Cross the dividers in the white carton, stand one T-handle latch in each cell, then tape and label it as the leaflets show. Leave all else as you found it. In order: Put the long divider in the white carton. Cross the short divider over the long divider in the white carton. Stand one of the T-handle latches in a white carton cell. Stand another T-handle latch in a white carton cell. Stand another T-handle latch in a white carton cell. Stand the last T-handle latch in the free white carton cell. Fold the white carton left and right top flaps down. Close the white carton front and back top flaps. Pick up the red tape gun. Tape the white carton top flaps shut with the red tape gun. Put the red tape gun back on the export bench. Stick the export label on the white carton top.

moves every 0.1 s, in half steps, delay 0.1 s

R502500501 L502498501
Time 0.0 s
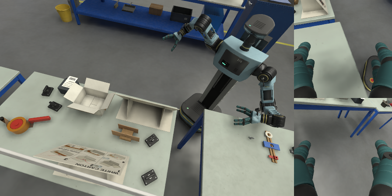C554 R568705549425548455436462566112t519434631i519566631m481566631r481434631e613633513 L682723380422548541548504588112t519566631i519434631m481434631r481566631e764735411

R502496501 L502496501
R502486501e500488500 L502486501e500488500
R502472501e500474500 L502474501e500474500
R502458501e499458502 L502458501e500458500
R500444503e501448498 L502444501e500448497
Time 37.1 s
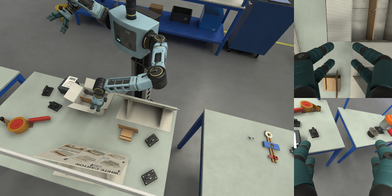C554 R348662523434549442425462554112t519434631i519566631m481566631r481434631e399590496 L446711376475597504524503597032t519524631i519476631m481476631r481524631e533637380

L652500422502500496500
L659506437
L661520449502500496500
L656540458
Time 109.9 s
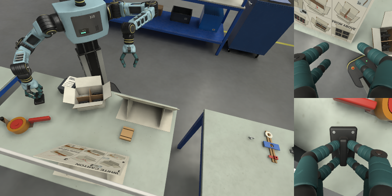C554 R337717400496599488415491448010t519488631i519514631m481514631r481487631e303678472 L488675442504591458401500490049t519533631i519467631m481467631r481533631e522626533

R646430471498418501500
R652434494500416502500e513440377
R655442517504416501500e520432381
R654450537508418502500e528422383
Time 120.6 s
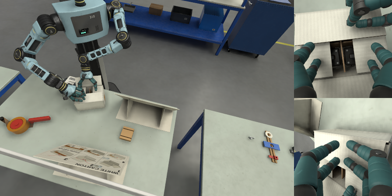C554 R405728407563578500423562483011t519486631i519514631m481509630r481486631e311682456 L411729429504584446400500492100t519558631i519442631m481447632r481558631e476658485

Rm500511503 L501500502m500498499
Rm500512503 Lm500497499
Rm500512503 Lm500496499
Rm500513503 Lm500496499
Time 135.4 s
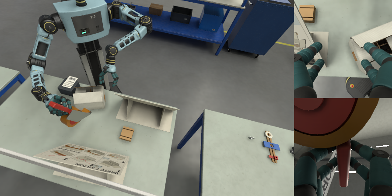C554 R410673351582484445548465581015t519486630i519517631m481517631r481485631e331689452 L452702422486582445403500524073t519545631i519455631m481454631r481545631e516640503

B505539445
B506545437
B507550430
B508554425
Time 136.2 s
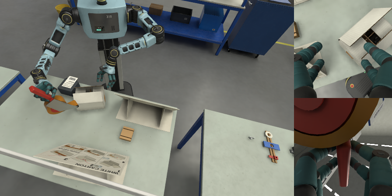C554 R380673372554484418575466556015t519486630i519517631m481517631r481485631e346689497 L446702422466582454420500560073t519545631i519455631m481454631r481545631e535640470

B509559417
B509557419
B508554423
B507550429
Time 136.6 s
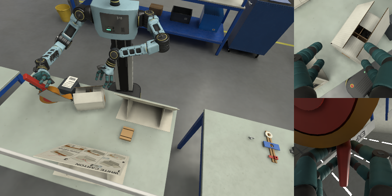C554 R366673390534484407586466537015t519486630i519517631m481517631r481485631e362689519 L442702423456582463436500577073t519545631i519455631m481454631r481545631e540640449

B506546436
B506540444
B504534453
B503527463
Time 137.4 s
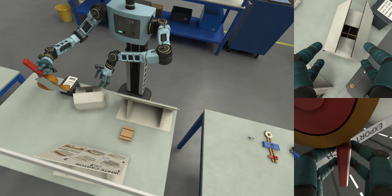C554 R356673412510484402593466515015t519486630i519517631m481517631r481485631e382689536 L438702425448582475457500590073t519545631i519455631m481454631r481545631e540640429

hold
hold
Rt500522489i500462476r500536476
hold
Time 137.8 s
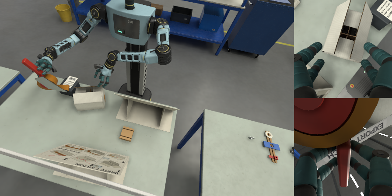C554 R356673412510484402593466515015t519486630i519517631m481517631r481485631e382689536 L437702425449582475457500590073t519545631i519455631m481454631r481545631e540640429

hold
hold
R507506499 L485522497
R512514498 L468546492500502500500
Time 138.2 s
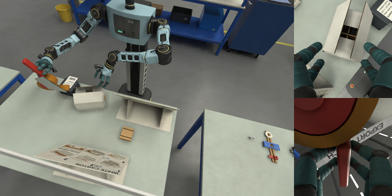C554 R356673412510484402593466515015t519485630i519517631m481517631r481485631e382689536 L437703425448582475457500590073t519545631i519455631m481454631r481545631e539640429

R518526493500498500500 L452570488
R517536492 L445580486498504501500
R515556493 L456584490
R512572498 L472580494
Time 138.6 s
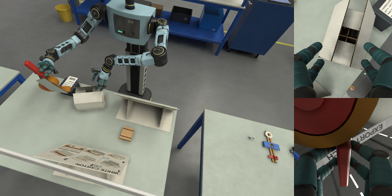C554 R358677411510484402593466515015t519485630i519517631m481517631r481485631e385692534 L430713423449582476458500591073t519545631i519455631m481454631r481545631e531647430

R508586501 L487576500
R507592502 L496570501
R507594502 L498558501
R508590501 L500546500m500501500
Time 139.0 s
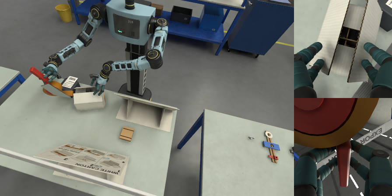C554 R358693411511484402593466516015t519485630i519517631m481517631r481485631e392696531 L427725422448582476459500591073t519545631i519455631m481454631r481546631e527653432

R521566504 L500532500
R535536505
R549512507 Lm500501501
R553498509
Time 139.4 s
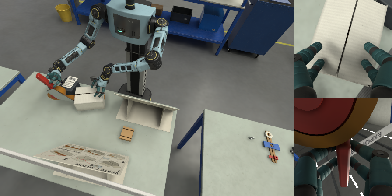C554 R361701411510484402593466515015t519484630i519516631m481517631r481485631e396699530 L427728422448582476458500591073t519545631i519455631m481455631r481545630e526655432

R542488507t500524489i500465478r500535477 Lm500501501r500500501
R528476506
R515460503500498497500t501527488i500469480m500464478
R511446501500498497500
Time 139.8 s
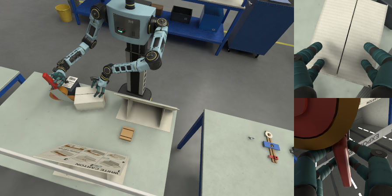C554 R367699412510484402594468515015t517481631i519513630m481517631r481485631e397700534 L427728422448582476458500591073t519545631i519455631m481455631r481545631e526655432

R508438501500498497500
R511434501499498498500
R518430503498498507500
R529430505497500515500
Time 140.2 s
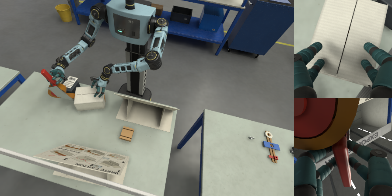C554 R368691412511484402594470516015t518481631i519513630m481517631r481485631e393698536 L427728422448582476458500591073t519545631i519455631m481455631r481545631e526655432

R543442506495500522500
R553464509494500528500
R554486510493498529500t500527486r500536476e522512511
R557500510494498528500e530518509 Lr500501502
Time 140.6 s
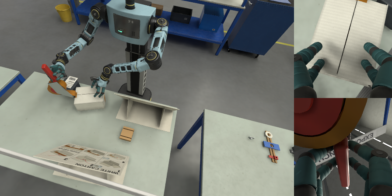C554 R374683413513483402597483516015t518483631i519515630m481516630r481485631e392697539 L427728422448582476458500591073t519545631i519455631m481455631r481545631e526655432

R568504512496498527500t500525488i500465478e533518515
R581500514494500525500e528514521 Lr500501501
R589498515496500524500e524510527
R592498516496500521500e520508528
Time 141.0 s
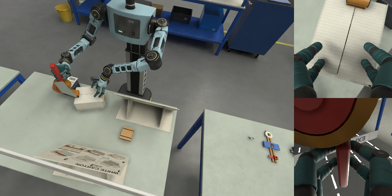C554 R384683415516483403599497517015t518485630i519516631m481516630r481485631e396699542 L427728422448582477459500591073t519545631i519455631m481455631r481545632e526655432

R591500517498500520500
R589500515497498518500 L503504500r500501500
R589502515497498518500 L507484497
R589504515497498518500 L521454491499502498500
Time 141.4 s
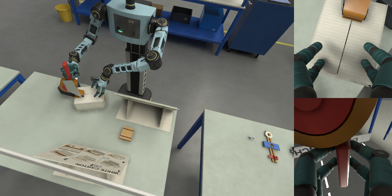C554 R400682417517482403598508516015t518485630i519516631m481516630r481485631e399700546 L427728422448582476459500591073t519545631i519455631m481455632r481545632e527655432

R596504517498500522500 L553406480501510492500
R603506520497500525500 L586366469505520483500m500499500r500500499
R609508520497500528500 L607344455510530477500
R613510519495498529500 L609342438510536474500
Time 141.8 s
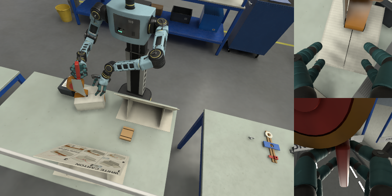C554 R413682420519483403597519515015t518484631i519516630m481516630r481485631e397699549 L435715419450584480464501593074t519545631i519455631m481455632r481545632e537643429

R610512519495498529500 L572366411508536481500
R609516520495498529500 L528398388505532491500
R613520522495498532500 L489430378503524500500
R618526523496498537500 L471454387501516504500
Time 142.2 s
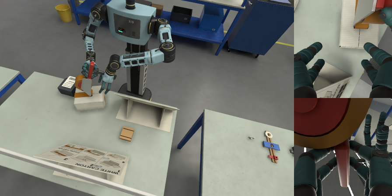C554 R430683422522483404592535515015t518484631i519515630m481517630r481485631e392696547 L446695405456589491481501598074t519545631i519455631m481455632r481545631e542636429

R624530523496498539500 L473472422502506499500
R625534525495498542500 L483486457501496489500
R625538525495498542500 L490494485502486478500
R623542525494498543500 L493498498502478470500
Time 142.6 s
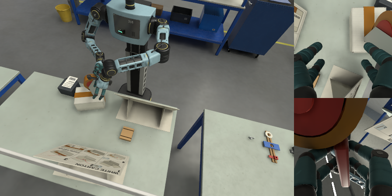C554 R448687425525486404582556513015t518483631i519515630m481517630r481485631e394698542 L441691393457590494485499599074t519545631i519455631m481455632r481545631e533636429

R613544522494498541500i500467479 L493500501505476471500
R603546520493498539500 L491508505504476476500
R595548519494498538500 L480534526501480492500
R589550518494498538500 L466564553497484505500
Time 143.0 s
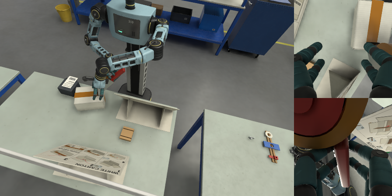C554 R466694428528488405566574511015t518483631i519515630m481517630r481485631e402702539 L440692393472596493473499596074t519545631i519455631m481455632r481545631e524634431

R583548518494500541500 L449600587492488519500e502528499
R577548515493500539500 L437624610490488523500e490538500
R563548514495500535500e533510484 L429628619492484522500e466544509
R550550511495498529500e526504484 L425620617495478517500
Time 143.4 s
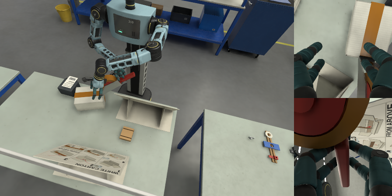C554 R479703430531492405548587508015t518486630i519517631m481517630r481485631e409705537 L433707404466593486465501594074t519545631i519455631m481455632r481545631e522639431

R532540508496498524500t500521489i500462477r500536476 L432604601498476510500
R518532506498498520500 L443592582498476507500
R505518503498500514500 L463576553498482504500
R497508503499500511500 L481560528
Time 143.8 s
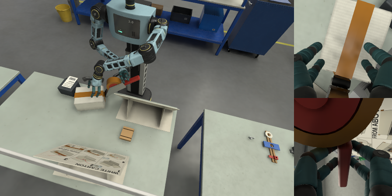C554 R484709431532493405538592506015t519487630i519518631m481517630r481486630e411705535 L422723419463591480453500588074t519545631i519455631m481455632r481545631e512645435

R487494500 L494538512
R480484498
R482490497499500506500
R487504497
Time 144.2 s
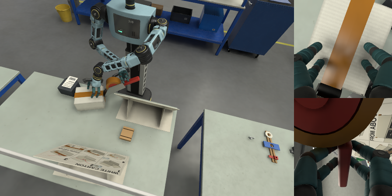C554 R482708431532494406535594506015t519487630i519518631m481517630r481485630e409704536 L420729421463591479451500587074t519545631i519455631m481454631r481545631e510648436

R492524499 Lm500501500
R496536501
R496544501i500460475m500463477
R497546500
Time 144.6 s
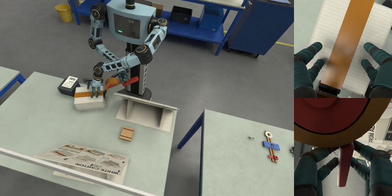C554 R481712431532494406535594506015t519488629i519519631m481517631r481486630e409704535 L420729421463590479451500587074t519545631i519455631m481454631r481545631e510648436

R497540500 Lm500501500r500500501
R504532502t500519491
R531538506497500513500
R557544513497500518500
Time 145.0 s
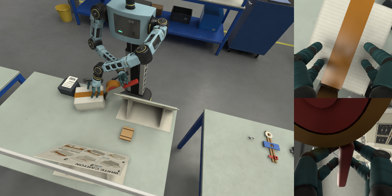C554 R481718431532494406535594506015t519488629i519519631m481517631r481486630e409704533 L421729421463590479451500587074t519545631i519455631m481455631r481545631e511648436

R557538513497500518500
R540522509
Lm500502500
hold
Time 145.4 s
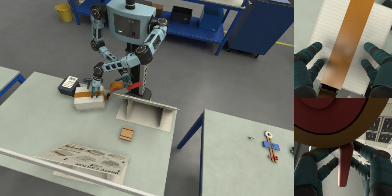C554 R489724432532495406528596504015t519488630i519519631m481517631r481486630e415706532 L421729421463591479451500587074t519545631i519455631m481455631r481545631e511648436

hold
Lr500501500
hold
R500498503500500503500
R506482508500500497500
R517452517502500486500
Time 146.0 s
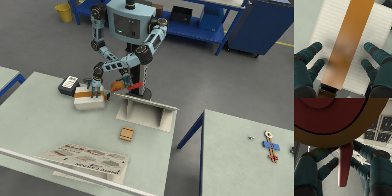C554 R489724432533495406528596505015t519488630i519519631m481517631r481486630e415706532 L421729421463591479451500587074t519545631i519455631m481455631r481545631e511648436

R531418526504500473500
R541392531507500464500
R543376535508500455500 L503490503
R544370536508500452500 L503462503
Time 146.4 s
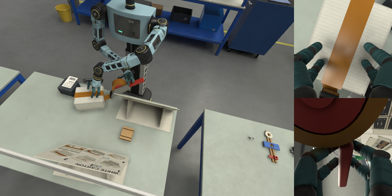C554 R494712436532493405541591508015t519488630i519519631m481517631r481486630e419706537 L421729421463591479451500587074t519545631i519455631m481455631r481545631e511648436

R527398537502484470500 L506420501
R503446542493458503500 L511378501m500499500
R474494544480432539500 L517348499m500499500r500499500
R451524545472418564500t499519491r500535477e318444456 L524334498
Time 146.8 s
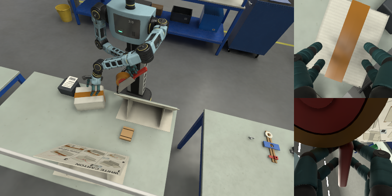C554 R498698442541490409552584514015t519488630i519519631m481517631r481486630e413705540 L422717421463590479451500587074t519545631i519455631m481456631r481546631e515639433

R433540544469414579500e308416437 L532330498
R415548541467418590500e312388423 L540332496
R403548532472434587500e333366424 L543354499
R393544517480458578500e369376452 L538388500
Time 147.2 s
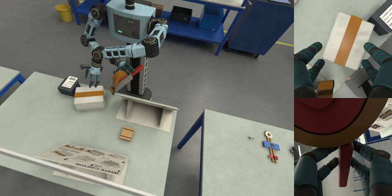C554 R490702449577500437511599513015t519488630i519519631m481517631r481486630e385692530 L426691420463590478451500587074t519545631i519455631m481455631r481545631e523626432

R384544503490480567500i501460474e407404493 L530420502
R384534493497498554500 L523442500
R374530484505518542500 L514462502
R358528473513536536500
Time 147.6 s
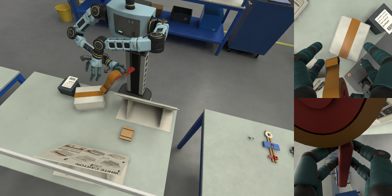C554 R473709451581525447475597508015t519487630i519519631m481517631r481486630e373679532 L431678420463590479451500587074t519545631i519455631m481455631r481545631e528622432

R342528463523554528500
R332524458530566522500
R329522453538576515500
R327518454542582510500
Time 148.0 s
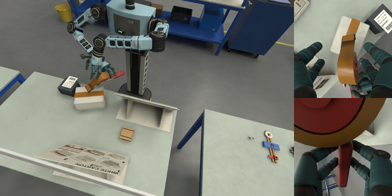C554 R449714445561543433467590528015t519487630i519519631m481517631r481486630e373679546 L431677420463590479451500587074t519545631i519455631m481455631r481545631e528621432

R327516457546586506500e521520526
R327512460549586504500t500519491i501459473r501535478
R326510466551586500500
R325508474554586497500
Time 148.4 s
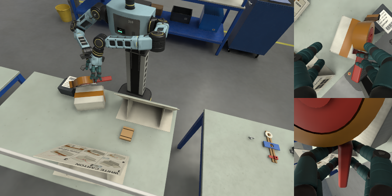C554 R422717439529562427485578561015t519487630i519518631m481517631r481486630e376682548 L431677420463591479451500587074t519545631i519455631m481455631r481545631e528621432

R323508488556582496500
R324506505558578492500 L504498502
R328504526557570490500
R331502546554562487500
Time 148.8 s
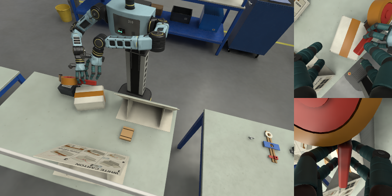C554 R395720437505582443519556581015t519487630i519518631m481517631r481486630e374681543 L431677420463591479451500587074t519545631i519455631m481455631r481545631e528621432

R339500568553552486500
R344500587549542484500
R355500604545532482500
R364500615540524483500
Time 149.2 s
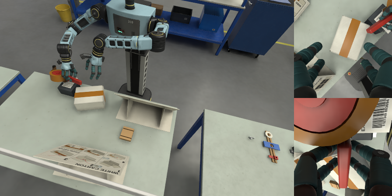C554 R370721448501594466545529584015t519486631i519517631m481517630r481486630e370674544 L431677420463591479451500587074t519545631i519455631m481455631r481545631e528621432

R376500620535516482500
R386498620531512485500
R405496605526508487500
R425496586521506491500
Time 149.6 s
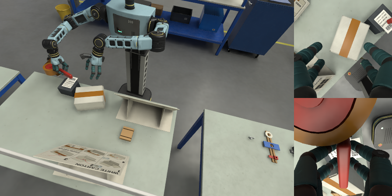C554 R352722466510598483554508584015t519485631i519517631m481517630r481485630e366665550 L431677420463591479451500587074t519545631i519455631m481455631r481545631e528621432

R453494556
R475494533507502499500t500522489i501462474m501463477
Re502504496
hold
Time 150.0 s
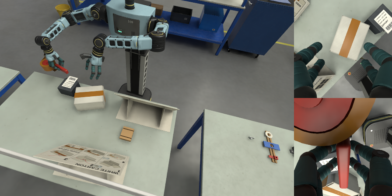C554 R344722475515598490555501583015t519485631i519517631m481517630r481485630e365662552 L431677420463591479451500587074t519545631i519455631m481455631r481545631e528621432

R501496504503500503500
hold
hold
hold
